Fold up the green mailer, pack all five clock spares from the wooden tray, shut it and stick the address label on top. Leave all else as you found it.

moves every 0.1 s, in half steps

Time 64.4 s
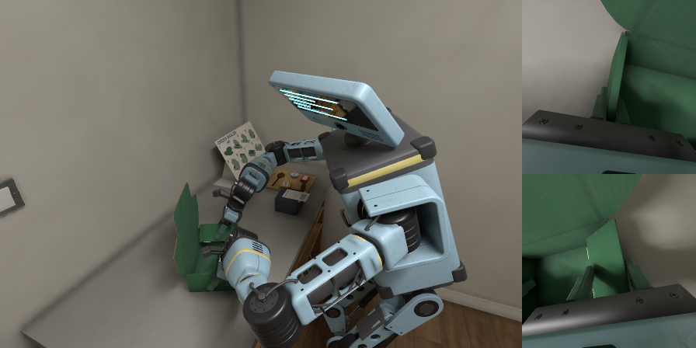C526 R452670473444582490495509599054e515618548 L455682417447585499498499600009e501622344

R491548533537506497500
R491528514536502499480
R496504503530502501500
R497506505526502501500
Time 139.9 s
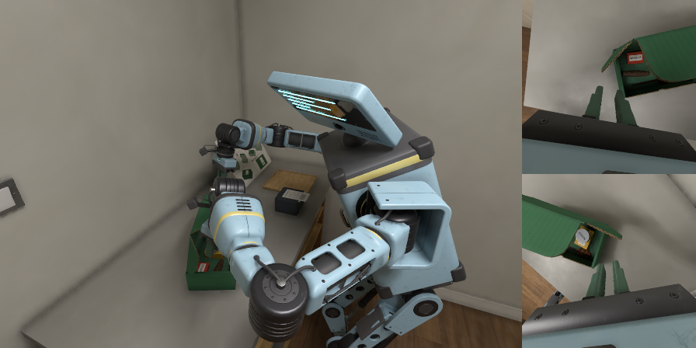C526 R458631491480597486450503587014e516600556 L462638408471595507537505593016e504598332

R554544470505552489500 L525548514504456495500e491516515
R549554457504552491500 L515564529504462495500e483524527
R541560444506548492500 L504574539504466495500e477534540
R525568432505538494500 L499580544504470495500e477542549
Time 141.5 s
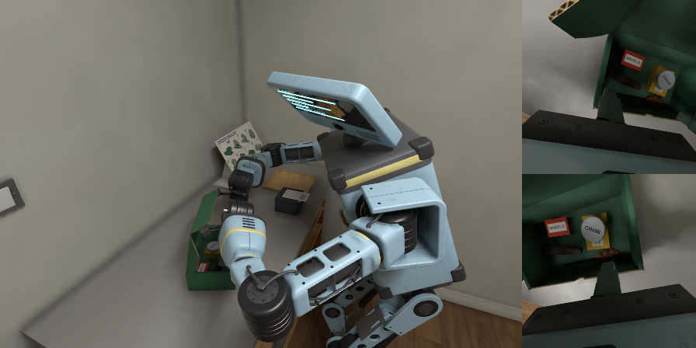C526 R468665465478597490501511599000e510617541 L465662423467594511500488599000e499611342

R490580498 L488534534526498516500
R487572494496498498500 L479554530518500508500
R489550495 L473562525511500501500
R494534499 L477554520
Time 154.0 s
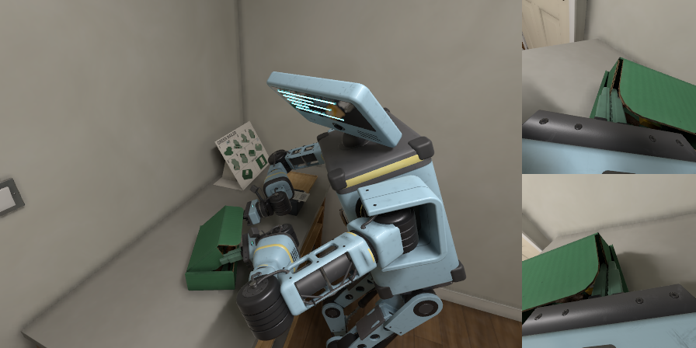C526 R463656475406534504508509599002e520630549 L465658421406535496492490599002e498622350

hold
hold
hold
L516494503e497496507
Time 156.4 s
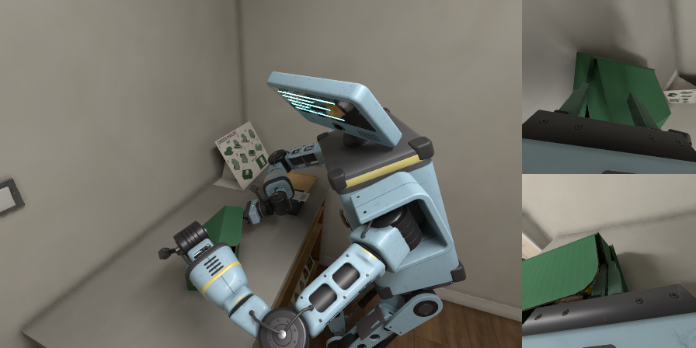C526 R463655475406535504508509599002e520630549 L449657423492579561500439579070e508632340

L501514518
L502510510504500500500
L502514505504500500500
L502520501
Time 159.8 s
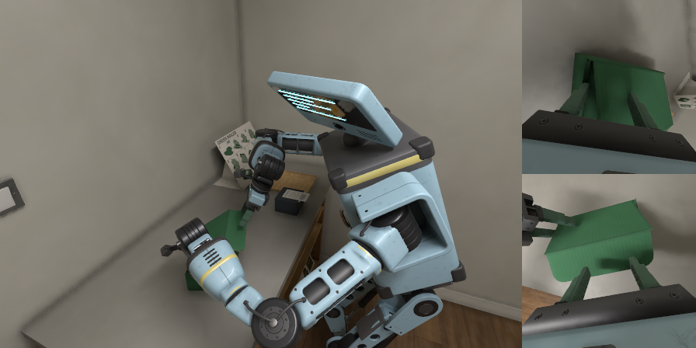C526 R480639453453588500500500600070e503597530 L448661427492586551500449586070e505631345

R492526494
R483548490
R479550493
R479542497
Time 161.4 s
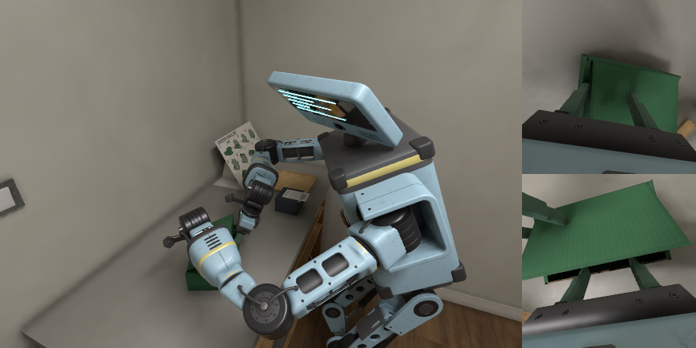C526 R472661451453588500500500600070e504609528 L448663428492594533500467594070e500628351

R539480507500506509500 L503528504474500499500
R556460513500510513500e498482504 L503528504475500497500
R541468510500508509500e497482501 L504526502472498498500
L503522499470498499500e483482536
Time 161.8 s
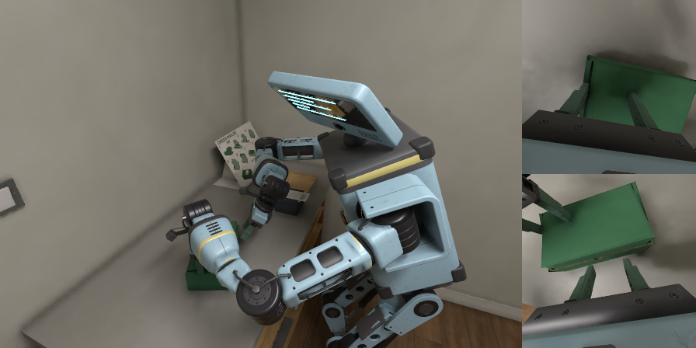C526 R480655453447585503505500600050e503606529 L448665428492599514501486599070e497625358

R500500500 L504522497468498498500e484480539
R500502500500500500500 L502520496470498499500
L502516496476498500500
R500500500 L502512496485498500500
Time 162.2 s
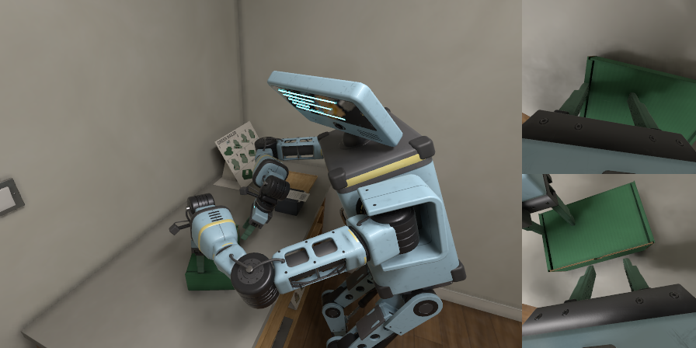C526 R481655453447585503505500600050e503606528 L448667428493600496500504600070e493621365

hold
hold
hold
L502476496
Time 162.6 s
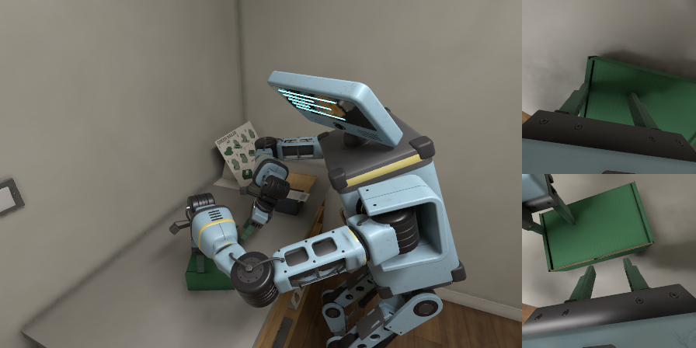C526 R481655453447585503505500600050e503606528 L449666428493600495500505600071e493621366

L502448496
L501454498
L501484498497500501500
hold
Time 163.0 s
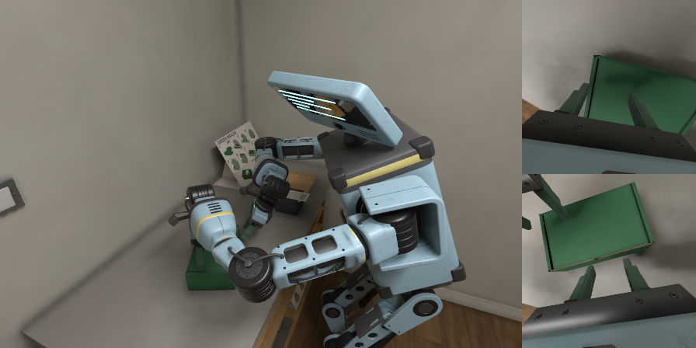C526 R480655453447585503505500600050e503606528 L449659428493600493500507600070e492617366

hold
B500500499
L500500500 B497502492
B491507480
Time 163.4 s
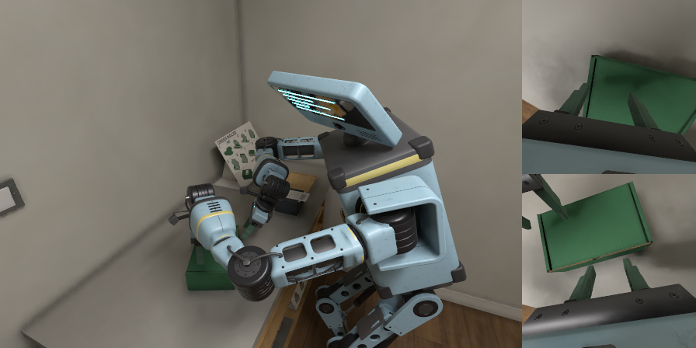C526 R481655455447585504507500600050e505606529 L449659430493600493502507600070e492617367

B484513466
B478518453
B474522442
B471525435
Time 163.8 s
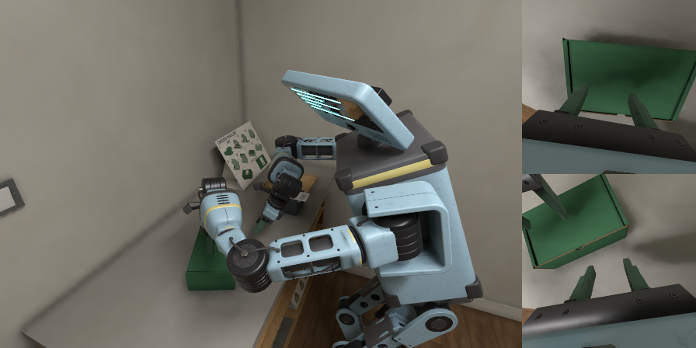C526 R494655462448585512522500598050e525606532 L458659442492600494517507598070e491617373

B469527430
B469528427
B469527429
B470526433
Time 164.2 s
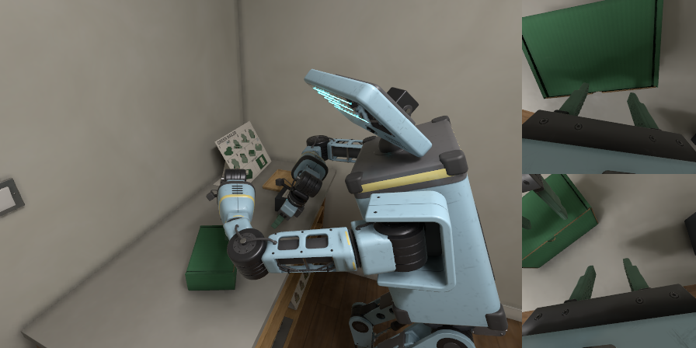C526 R513655469452585523543500590050e558606530 L473659457491600496538507592070e490617383

B473523439
B478520448
B483515460
B488510473
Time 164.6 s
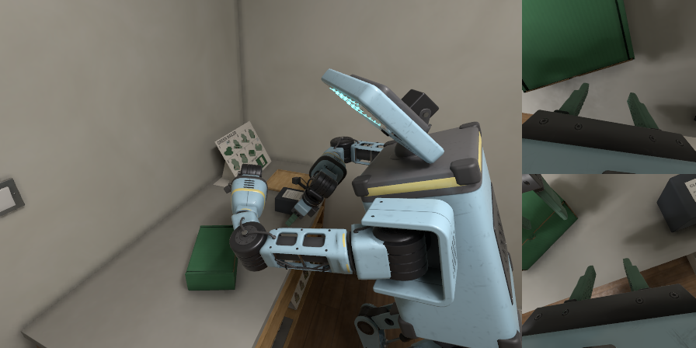C526 R525655471456585530556500583050e582606525 L485659465490600498551507586070e491617390

B494504487
hold
hold
hold
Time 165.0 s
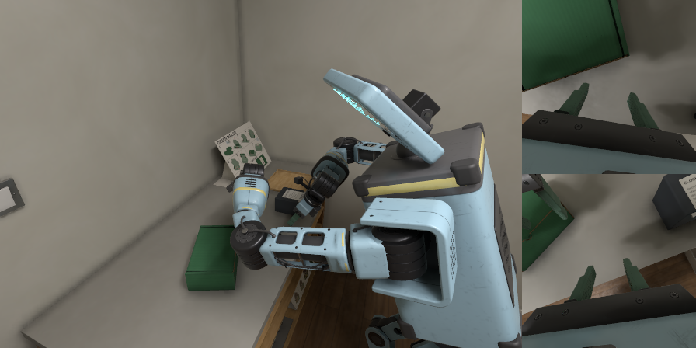C526 R527655472456585530557500582050e586606524 L486659467490600498552507585070e491617392

hold
hold
hold
hold
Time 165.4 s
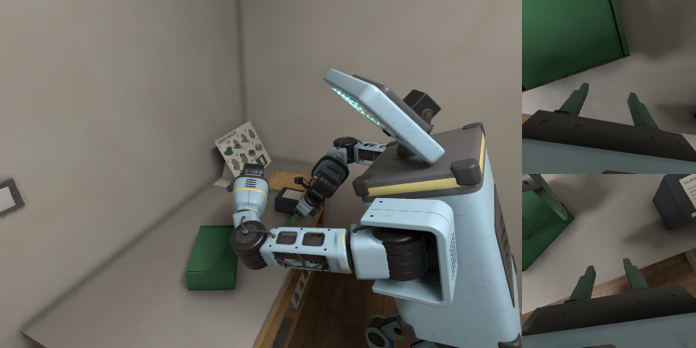C526 R527655471457585530557500582050e586606524 L486659466490600498552507585070e491617391

R511502523491510515486 L471496473501506498464
R524504544479518530500 L442490444500510496500
R528506553477520536500 L432488433501512494500
R528504553477522536500 L434488434501512494500
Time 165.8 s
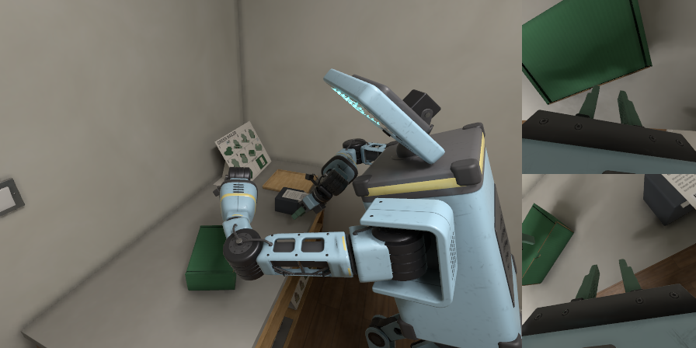C526 R531656481442578525564524573036e599611533 L474657455493600499559505581034e488616382

R528504553476522537500e603530544 L434488434500512496500
R528504553476522537500e608528537 L434488434500512496500
R530504554477520536500e611530527 L433488436500512496500
R530504554477520536500e612528519 L431488435501512494500
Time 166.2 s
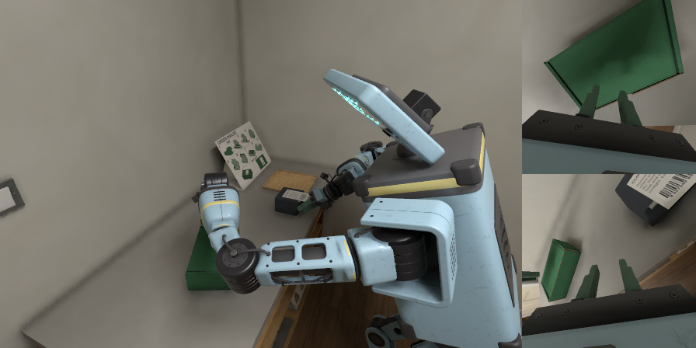C526 R538657492426564522564555555036e622618541 L460654440497600500566502575034e485614370

R529504556477522536500e610524509 L431488435501512494500
R527502555477522536500e605518502 L437488440502512496500
R529504556479522536500e601514496 L462494463
R531502556478522538500e595510491
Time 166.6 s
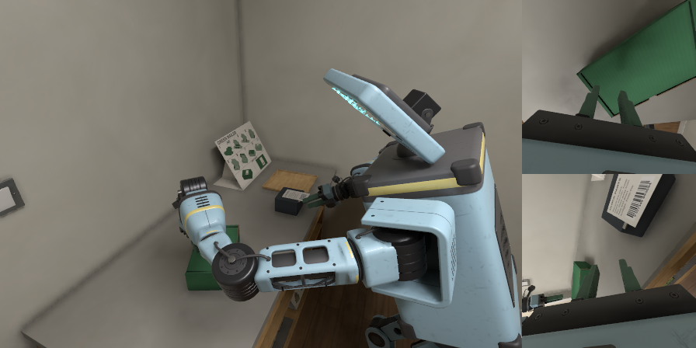C526 R544657505415546526552579532036e646622542 L449652430500600501571500571034e484611363

R533502557476520537500
R530502554478520534500 L502502501498500499500
R523500541484516526500
R514502526490510517500
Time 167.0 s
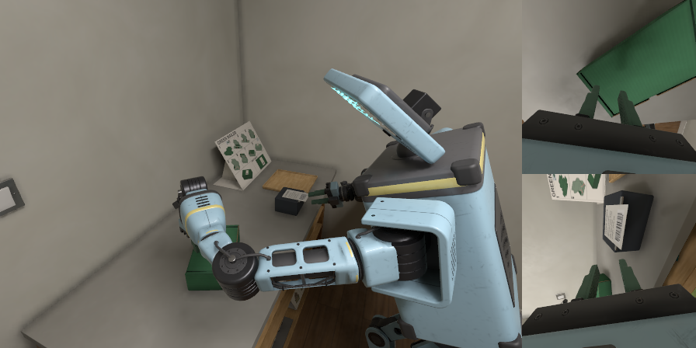C526 R550657515410531531536592514036e662623539 L449653430500600500571500571034e484611363

R510502520491508514500e525508489 L500500500
R510500520491508514500e529518485
R512500521491508514500e537530477
R511500518491508514500e541542468
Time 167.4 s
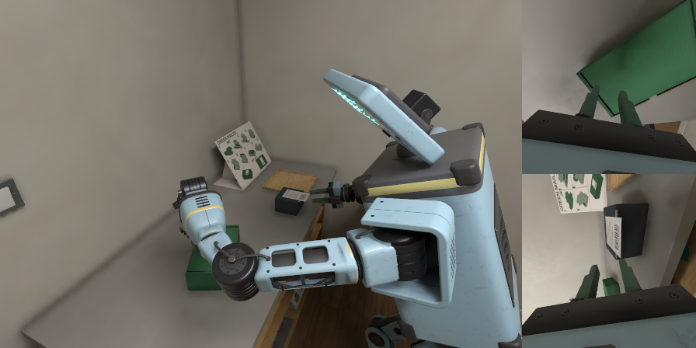C526 R552658520409524534527596505036e668627536 L449653430500600500571500571034e484611363

R511500518491508514500e543548460
R511502518491508514500e541548455
R512502521494508513500e538548452
R512500521494508513500e534548450
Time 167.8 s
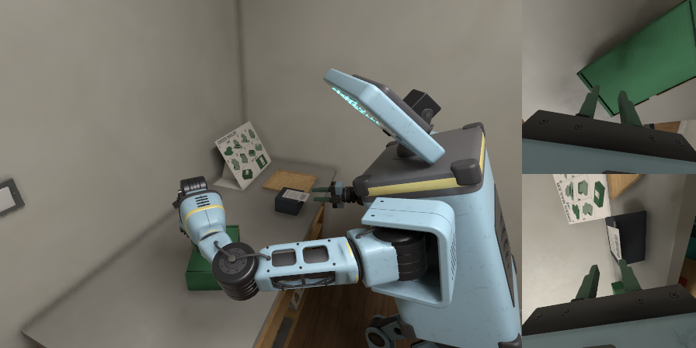C526 R555658524409517538518598498036e677637526 L449653430500600500571500571034e484611363

R513502519492508512500e531546448
R508502515494506508500e521530464
R504500506
hold
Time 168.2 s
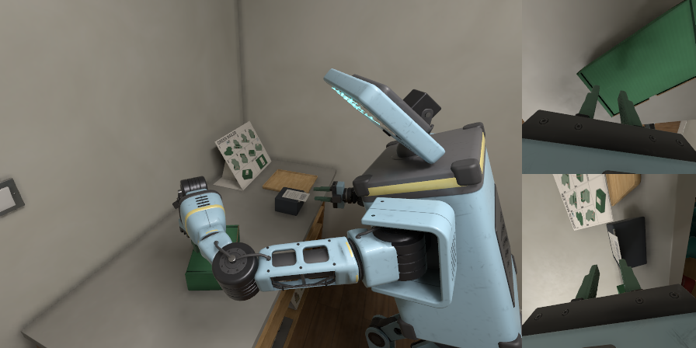C526 R556658526410514541513599494036e682643519 L449652430500600500571500571034e484611363

hold
hold
R500500500
R494508504
R478528514497502496500e482536481
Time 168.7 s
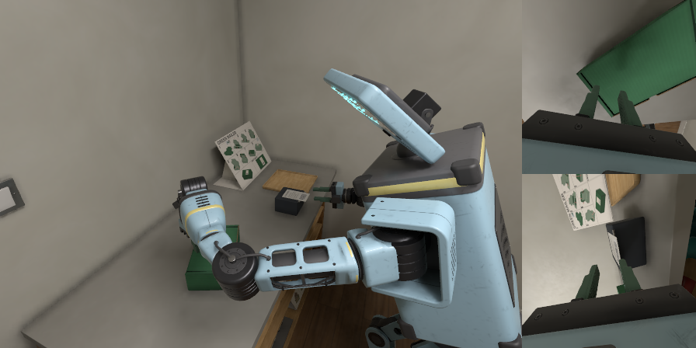C526 R556658527410514541513599494036e681644519 L449653430500600500571500571034e484611363

R468538521498504495500e471552471
R467526518500502496500e472544476
R471510515499500497500e474532486
R477502511e477522492
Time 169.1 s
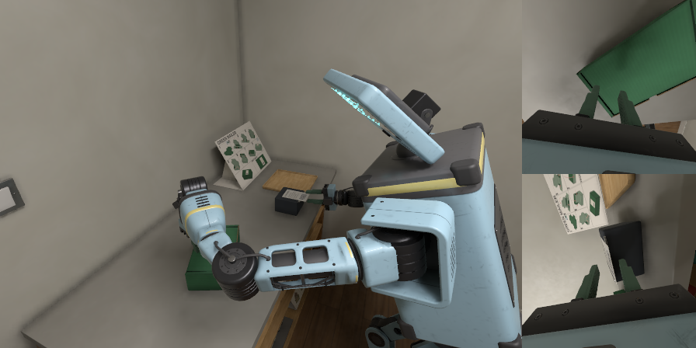C526 R548664531411517542516598493036e675653514 L449653430500600500571500571034e484611363

R483502508e485514495
Re493504497
hold
hold
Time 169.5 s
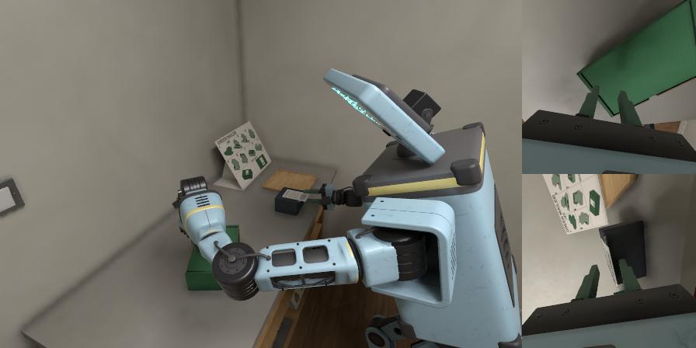C526 R547664532411517542516598493036e673655513 L449653430500600500571500571034e484611363

R500502500500500500464
R500500500
hold
hold
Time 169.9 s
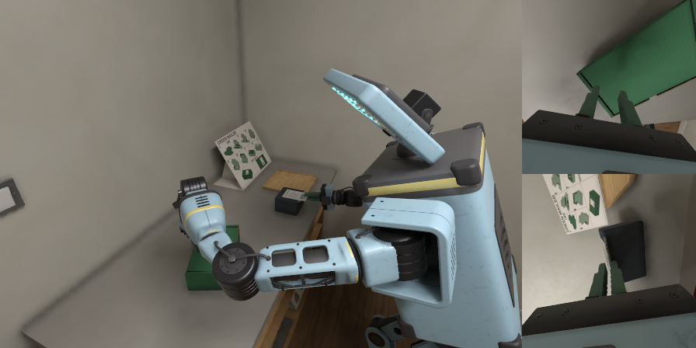C526 R547664532411517542516598493001e673655513 L449653430500600500571500571034e484611363

hold
hold
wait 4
R501500498
hold
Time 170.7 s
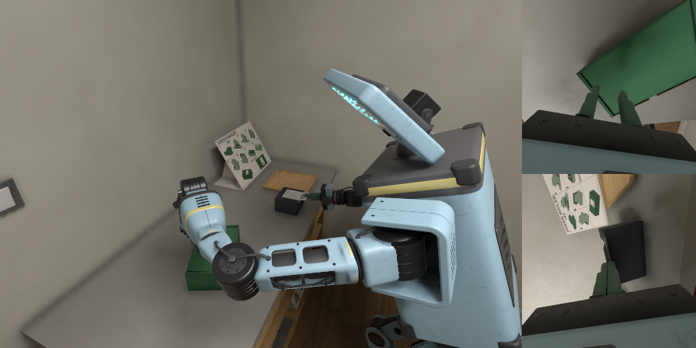C526 R547664532411517542516598493000e673655513 L449653430500600500571500571034e484611363

hold
R506492496
R510482493e510498498
R515478492e513500491
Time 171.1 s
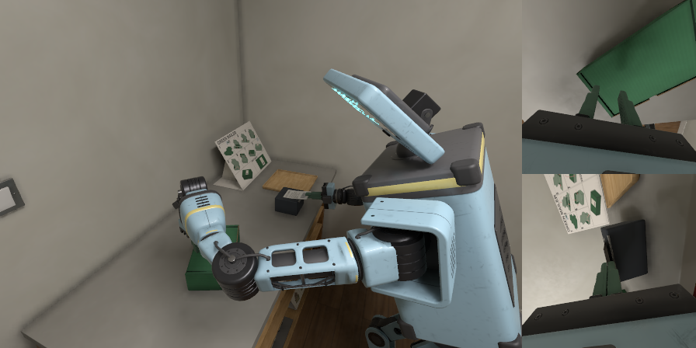C526 R548662531411517542516598493000e674655513 L449653430500600500571500571034e484611363

R517474492e515502487
R517468492e516500490
R516464490e512494499
R504454482504500506500e503498499
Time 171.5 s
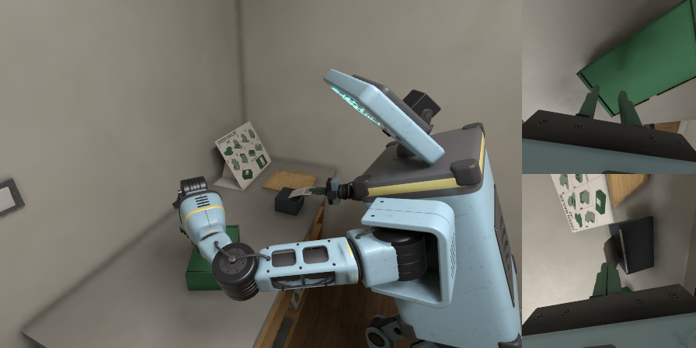C526 R552655529411517542516598493000e677654511 L449653430500600500571500571034e484611363

R487450472505496513500e485514493
R456468453504494511500e453532491
R428490436501490503500
R416496430501488498500
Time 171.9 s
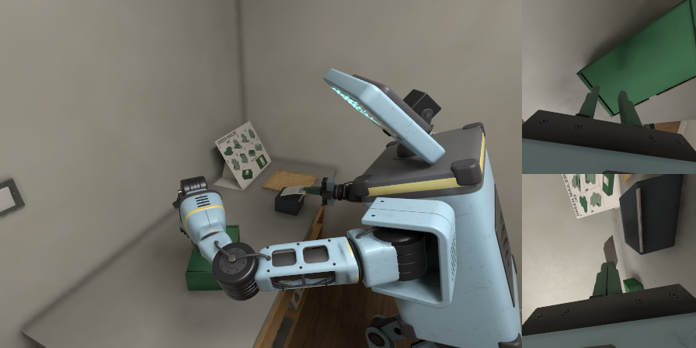C526 R543648519408511538510599496000e668660510 L449652430500600500571500571034e484611363

R416500430499488497500e407538487
R418500431499488497500e407530486
R420500430501488498500e409526482
R418498429500488500500e409520478
